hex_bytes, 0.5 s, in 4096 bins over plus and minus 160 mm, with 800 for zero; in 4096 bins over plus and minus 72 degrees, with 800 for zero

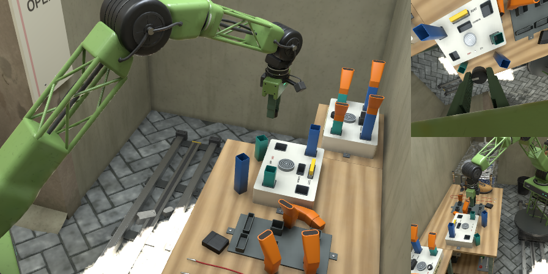R 213 785 1211, -1 100 -1, -45 -1 -90, 29. Base. Camera 1049, 0 58 81, 100 -1 0

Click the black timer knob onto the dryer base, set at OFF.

84475EE4B801806750D6B800800800
